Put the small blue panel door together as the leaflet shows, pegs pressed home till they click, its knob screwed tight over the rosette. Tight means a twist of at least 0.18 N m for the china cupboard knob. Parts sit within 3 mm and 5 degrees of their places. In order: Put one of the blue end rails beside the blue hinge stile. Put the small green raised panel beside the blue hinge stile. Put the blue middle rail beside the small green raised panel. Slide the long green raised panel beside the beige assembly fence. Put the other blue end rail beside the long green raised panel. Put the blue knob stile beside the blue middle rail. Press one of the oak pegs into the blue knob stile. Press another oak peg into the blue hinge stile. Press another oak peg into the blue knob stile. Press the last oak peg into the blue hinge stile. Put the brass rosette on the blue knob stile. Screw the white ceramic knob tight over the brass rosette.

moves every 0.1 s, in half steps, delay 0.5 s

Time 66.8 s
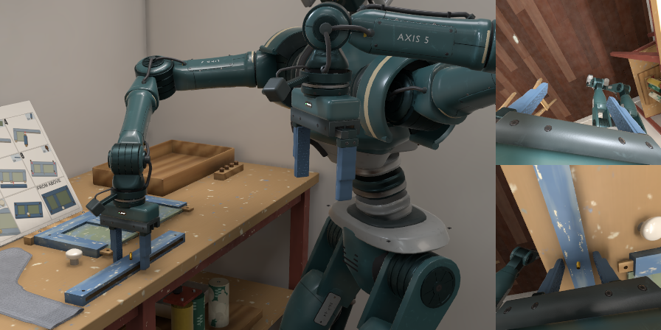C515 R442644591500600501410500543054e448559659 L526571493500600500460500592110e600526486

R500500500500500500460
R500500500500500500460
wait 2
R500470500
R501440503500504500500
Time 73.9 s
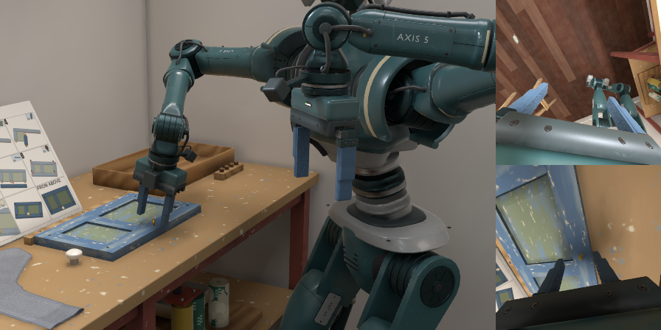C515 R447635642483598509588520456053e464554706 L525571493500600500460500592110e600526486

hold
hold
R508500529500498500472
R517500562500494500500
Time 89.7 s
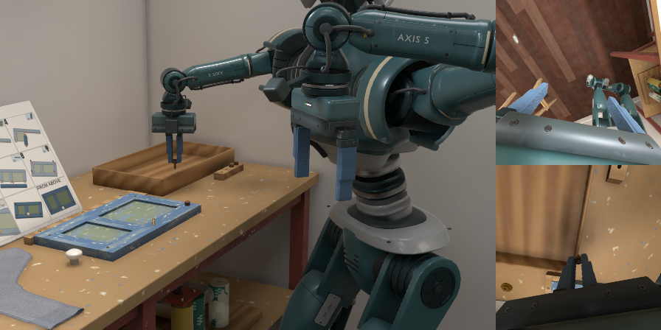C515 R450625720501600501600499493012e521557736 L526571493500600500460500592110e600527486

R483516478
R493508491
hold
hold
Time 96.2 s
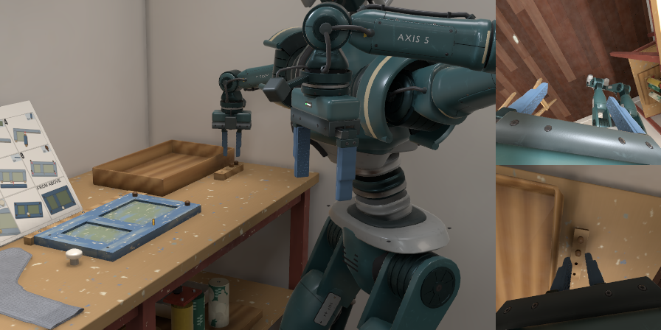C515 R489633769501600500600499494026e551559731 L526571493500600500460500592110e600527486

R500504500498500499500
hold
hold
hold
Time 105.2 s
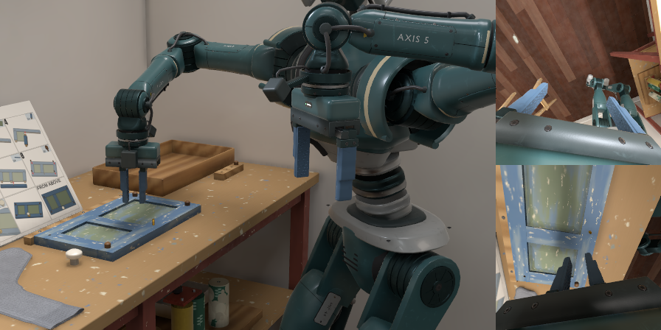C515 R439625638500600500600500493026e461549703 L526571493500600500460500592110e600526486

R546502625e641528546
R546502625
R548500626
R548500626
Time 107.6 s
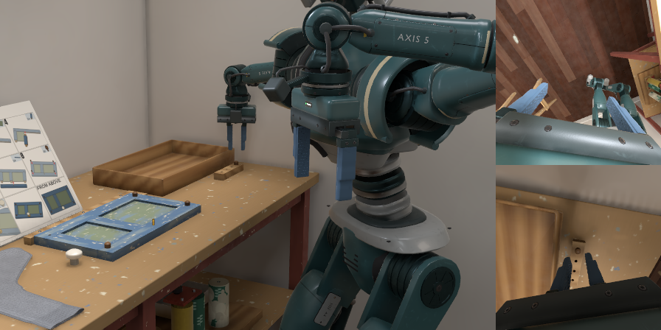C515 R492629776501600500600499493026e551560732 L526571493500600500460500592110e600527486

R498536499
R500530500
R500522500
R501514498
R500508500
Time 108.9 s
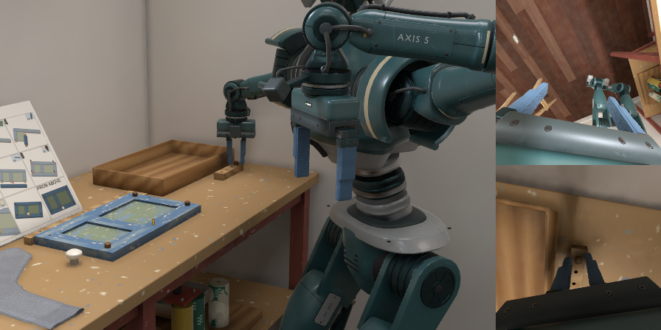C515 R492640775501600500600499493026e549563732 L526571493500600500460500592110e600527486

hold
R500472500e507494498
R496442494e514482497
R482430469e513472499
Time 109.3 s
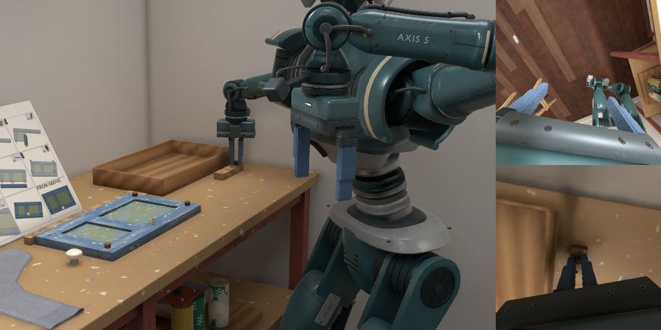C515 R492640775501600499600499493011e548563732 L526571493500600500460500592110e600527486

R463438441e506476500
R445462415e497486503
R436486400e483496506
R433500395e476500508
R431500396e462500511
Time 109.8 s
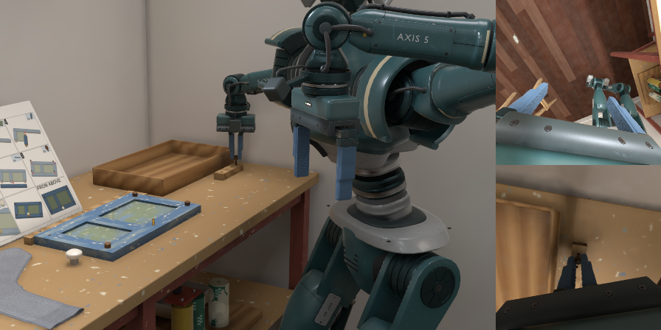C515 R492634775501600500600499493011e550562732 L526571493500600500460500592110e600526486

R433502395e453502512
R433500395e442504512
R433500397e436498512
R433500397e424498509
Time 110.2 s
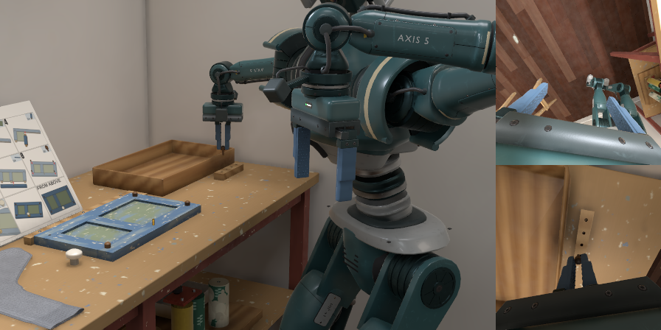C515 R481625758501600500600499493012e549558732 L526571493500600500460500592110e600527486

R433500395e412496505
R431500394e406494500
R433500395e402496492
R433500395
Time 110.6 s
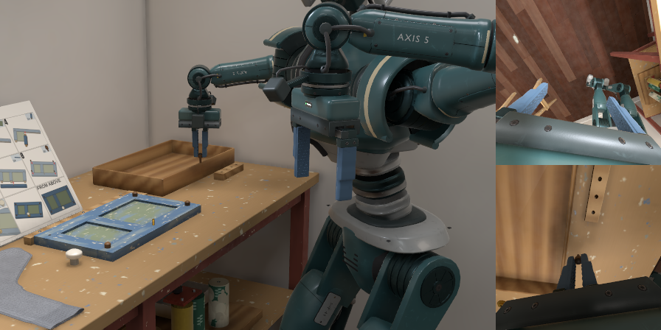C515 R466625736501600500600499493012e539558735 L526571493500600500460500592110e600526486

R433498397
R434500398
R433500395
R433500395
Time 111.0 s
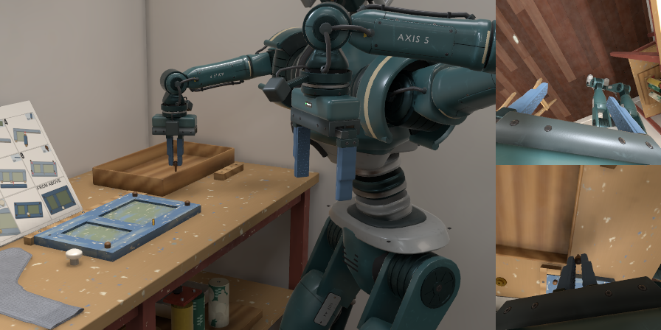C515 R451625713501600500600499493012e520557736 L526571493500600500460500592110e600527486

R433500395
R433498397
R433500395499498502500
R433500395
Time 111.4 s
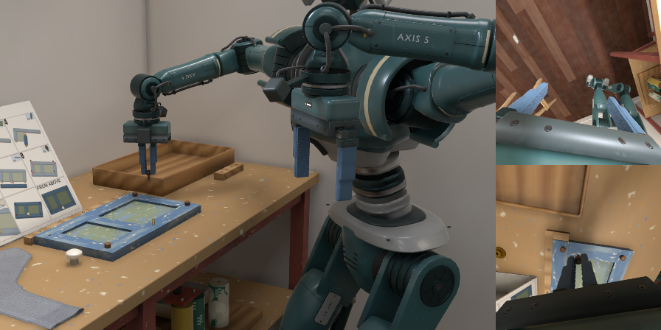C515 R436625690501600500600499493012e496554731 L526571493500600500460500592110e600526486

R435500396
R433500395
R433506397
R436512400e451510387
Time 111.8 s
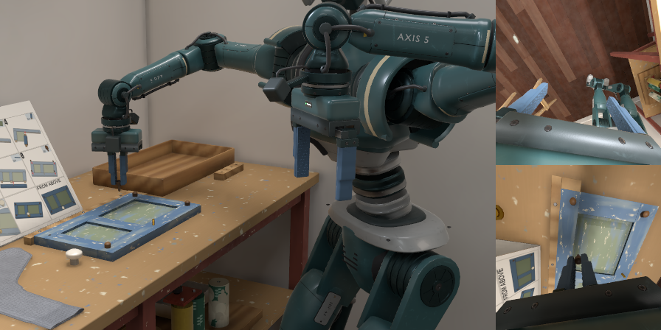C515 R421625668501600500600499492012e474550717 L526571493500600500460500592110e600526486

R447522420e467514402
R461528440e481520422
R474524462
R483516478
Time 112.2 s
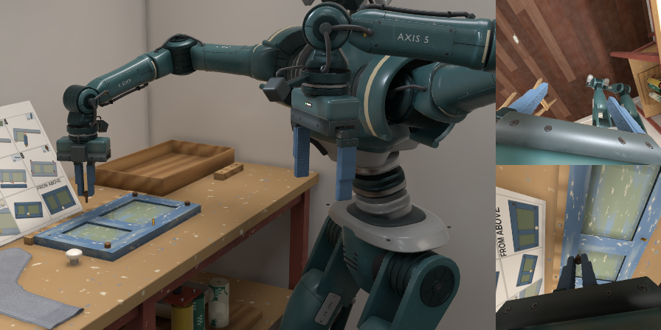C515 R407625645501600500600499493012e457551696 L526571493500600500460500592110e600526486

R492508493
R499504497
hold
hold
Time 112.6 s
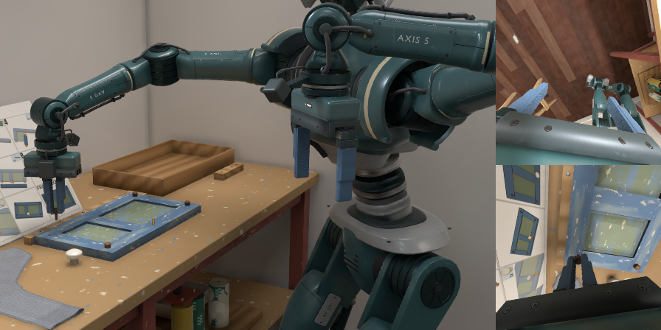C515 R395630627501600500600499493012e449554674 L526571493500600500460500592110e600527486

R499508502
R499518502503502499500
R500522500
R498518499500500500500
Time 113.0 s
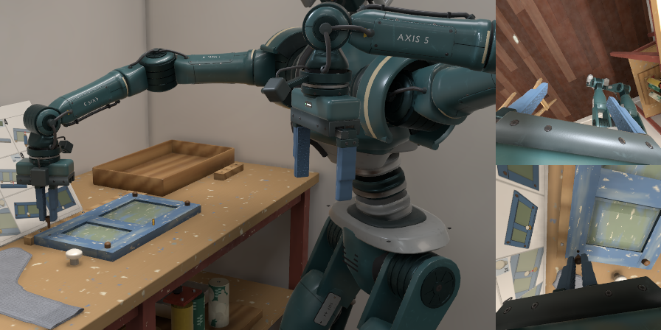C515 R393632624500600500600500493012e448556670 L526571493500600500460500592110e600527486

R500514500
R500510500
hold
hold
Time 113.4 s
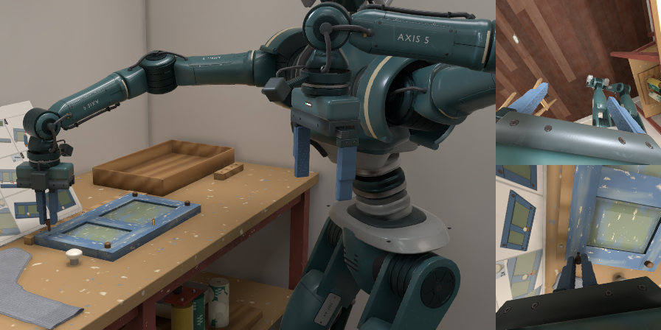C515 R393634624501600501600499492012e448557669 L526571493500600500460500592110e600527486

hold
R500510500
R499516502
R499520502
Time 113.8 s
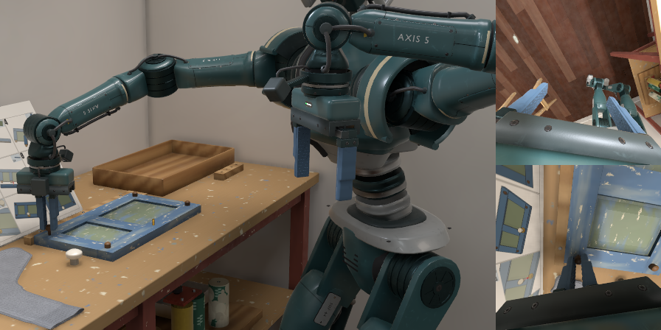C515 R393637624501600501600499493012e448559668 L526571493500600500460500592110e600527486

R499522502
R499522502
R499522502
R499520502
hold
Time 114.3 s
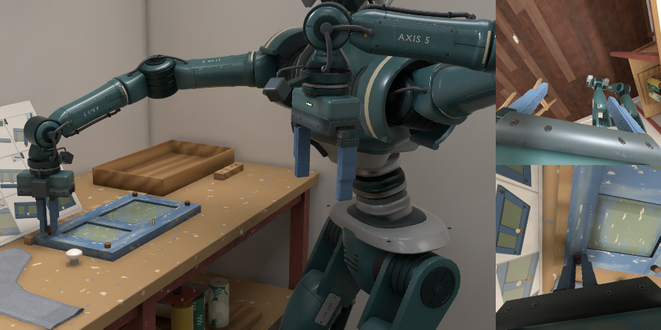C515 R393638624501600501600499493012e448560668 L526571493499600500460500592110e600527486

R499506502
R499500502
R499498502
hold
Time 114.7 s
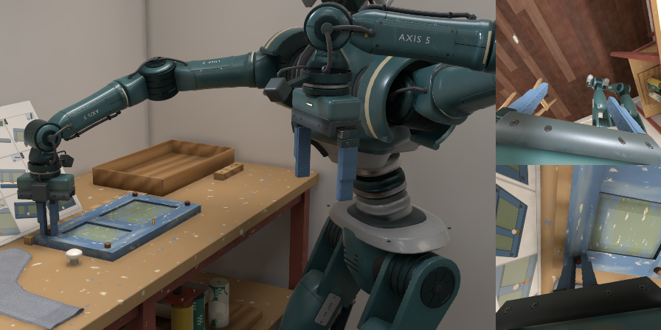C515 R393640624501600501600499493012e448561667 L526571493499600500460500592110e600527486

hold
R498498499500500500514
hold
hold
hold
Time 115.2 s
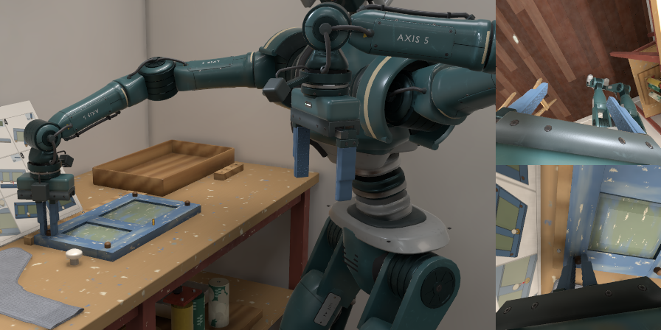C515 R393640624501600501600499493012e448561667 L526571493500600500460500592110e600527486

hold
hold
hold
hold
R504472500500500500524
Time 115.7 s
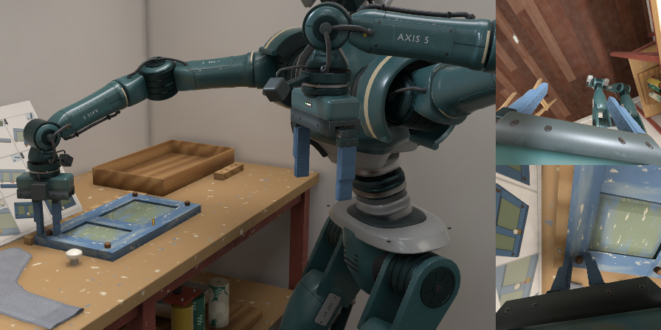C515 R393640624501600501600499493026e448560667 L526571493500600500460500592110e600527486

R512446502502498501500
R524438533501488503500
R539448566501476503500
R548468593503468503500
R550488605503466503500
R551498612503464503500
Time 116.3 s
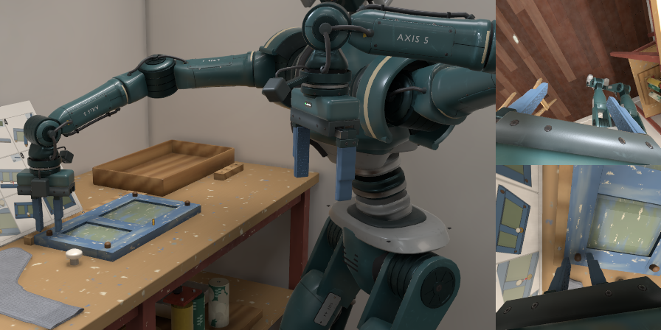C515 R393636624501600501600499493035e448559668 L525571493500600500460500592110e600527486

R551498612506462502500e562488601
R551500612506462502500
R550500609506462502500
R545500612506462502500
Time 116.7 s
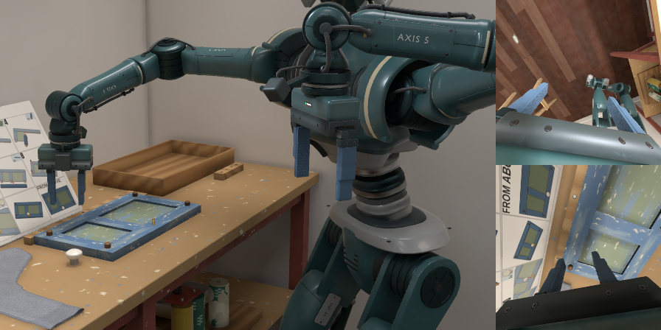C515 R402626639497600502599502512050e452551686 L526571493500600500460500592110e600527486

R535500614506460502500
R511504616507458503500
R485506612507456503500
R446510595507458503500
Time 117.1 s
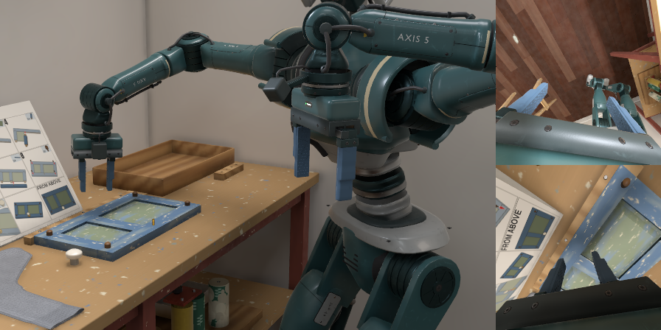C515 R413626663494600504592504539050e466550709 L526571493500600500460500592110e600526486

R415514575507462503500
R396514554508466501500
R391514539508472501500e422498440
R404510527506478502500e429498438
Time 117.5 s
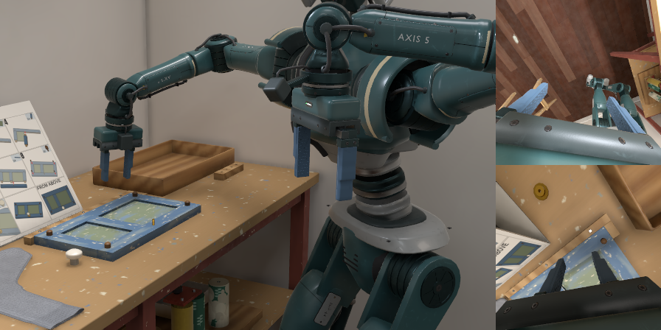C515 R418626687490599505576504565050e483552724 L526571493499600500460500592110e600527486

R424508520505482504500
R447506514503488503500
R467504507502494501500
R482502502
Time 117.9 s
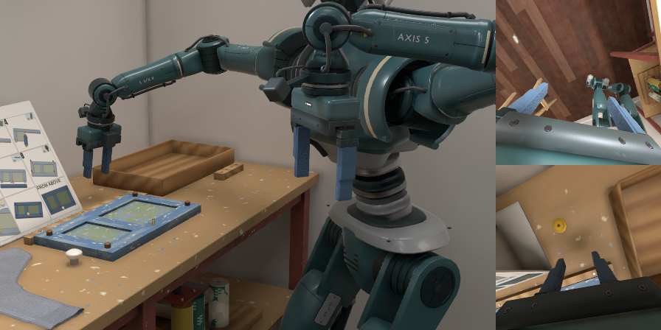C515 R400629703487599507555501583050e478553720 L526571493500600500460500592110e600527486

hold
hold
R501500498499498502500
hold
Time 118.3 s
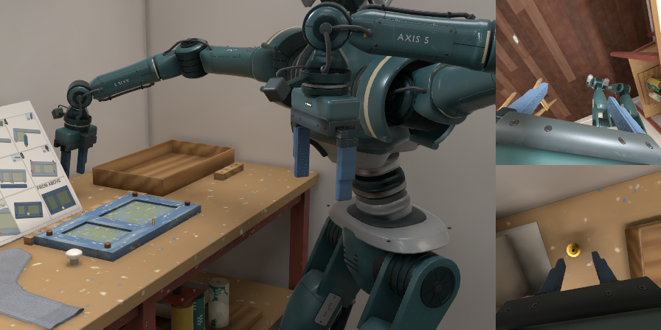C515 R386631708485599508545500589050e466554709 L526571493500600500460500592110e600527486

R500500500500500500500
hold
R500502500
R497516497
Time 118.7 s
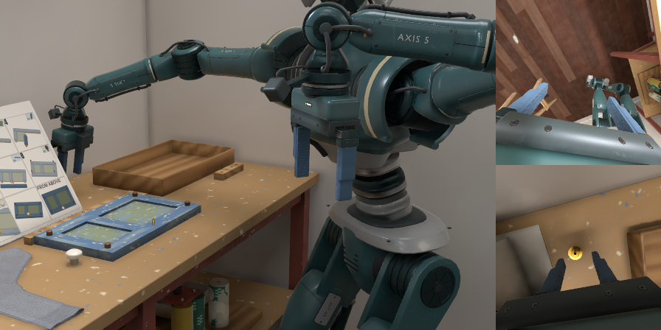C515 R384631708485599508545499589050e464554706 L526571493500600500460500592110e600527486

R492532493
R490546492
R490552494
R493544497
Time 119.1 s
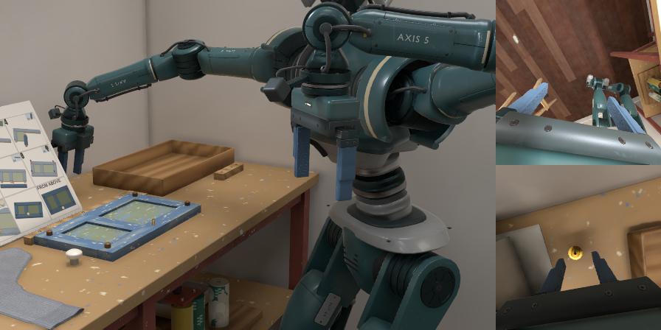C515 R385631708485599508544499590050e464554707 L526571493500600500460500592110e600526486

R496530500
R497516501
R498508499
R498504499500502500500
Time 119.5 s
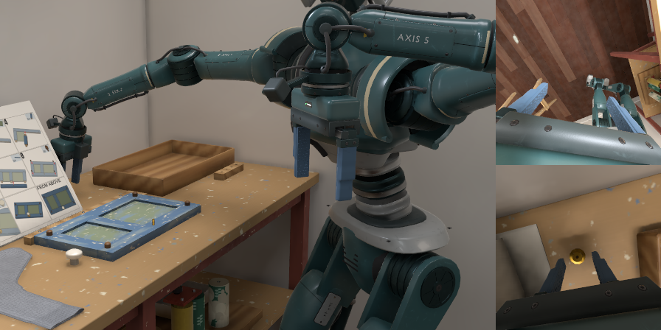C515 R383639706485599508545499590050e462557704 L526571493500600500460500592110e600526486

R500502500
hold
hold
R500500500500500500460
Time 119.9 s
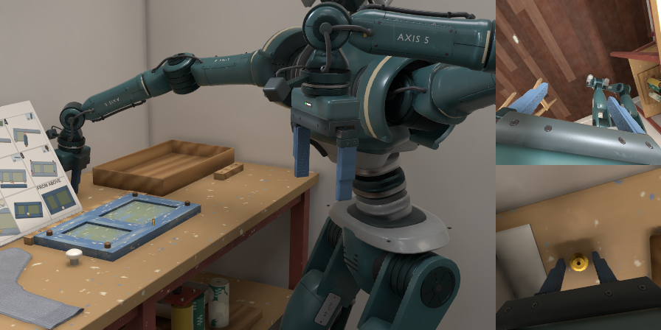C515 R382644706485599508544499590050e460562699 L526571493500600500460500592110e600526486

R500500500500500500460
R500500500500500500460
R500500500500500500460
hold
hold
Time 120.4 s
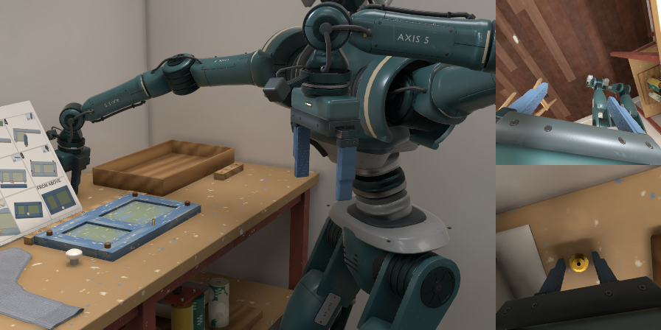C515 R382645706485599508545499589050e460562699 L526571493500600500460500592110e600527486

hold
hold
R506474502
R518446503
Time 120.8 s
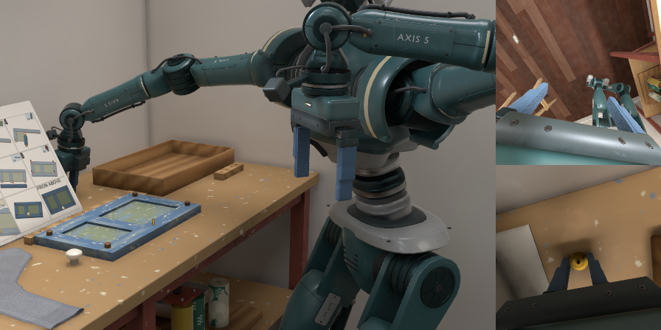C515 R382645706485599508545499589032e460562699 L526571493500600500460500592110e600527486

R543426499
R566426489
R589448474
R604474463
R606488453
R603492443
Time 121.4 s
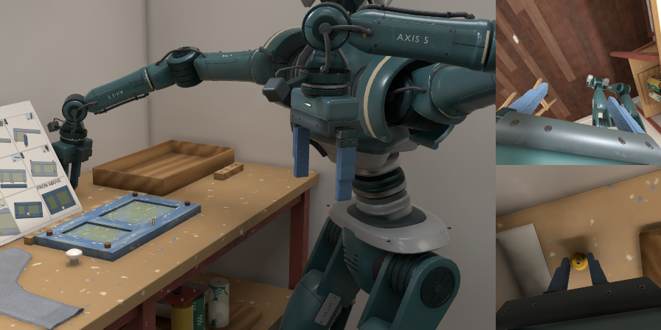C515 R385637707485598508545499589032e462558703 L525571493500600500460500592110e600526486

R596496430
R587500420501498498500
R578502410
R569504404
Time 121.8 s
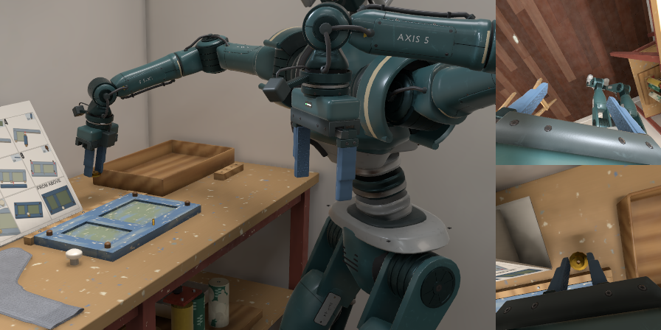C515 R404628700484598508545499589032e478552720 L526571493500600500460500592110e600526486

R560506399
R557508396e449490465 Le500500500
R556508395e438486455
R550506397
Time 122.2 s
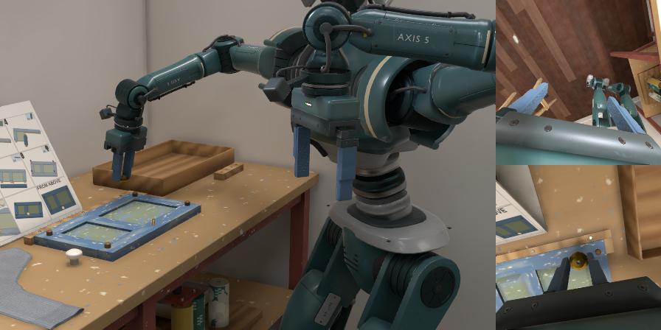C515 R424627684484598509545499590032e487553726 L526571493500600500460500592110e600526486

R545508412
R536506430
R524502454
R515502473
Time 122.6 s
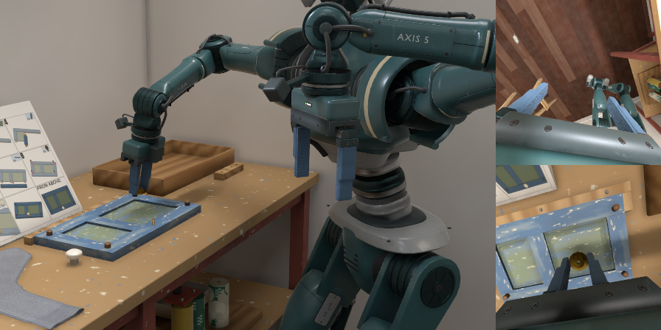C515 R437628662485598509544499590032e480552722 L526571493500600500460500592110e600526486

R505500487
R501500496
hold
hold
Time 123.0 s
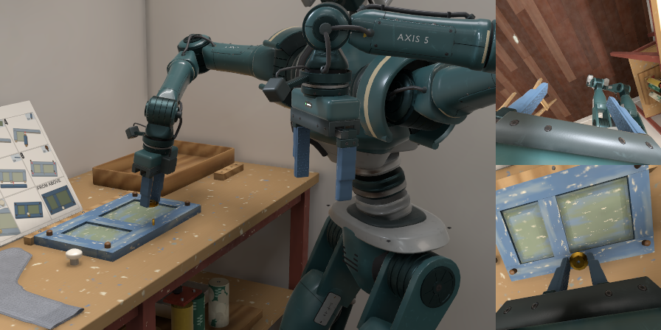C515 R446629644485598509544499590032e467551710 L526571493500600500460500592110e600526486

R500508500
R498516499498500499500
R498524499
R500530500
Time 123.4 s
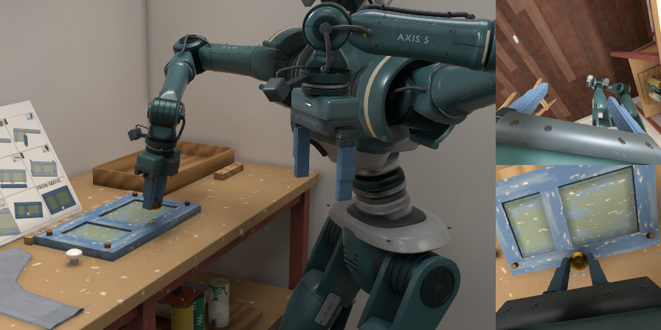C515 R447629642485598509544499590032e465551708 L526571493500600500460500592110e600526486

R500526500
R500518500
R500510500e495494496
R500506500e497494497
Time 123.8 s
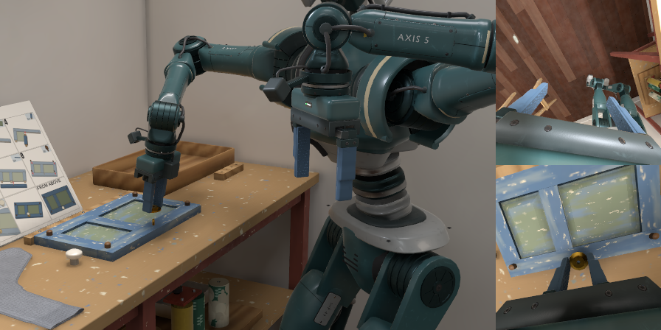C515 R447631642485599508544500590032e465552707 L526571493500600500460500592110e600526486

R500502500
hold
hold
hold
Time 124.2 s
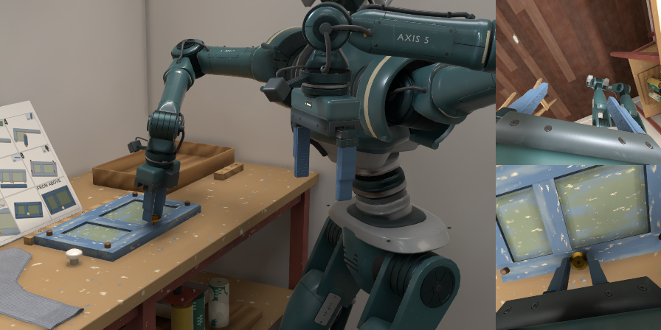C515 R447637642485599508545499590032e464554707 L526571493500600500460500592110e600526486

R500506500
R500510500
R500512500
R500510500
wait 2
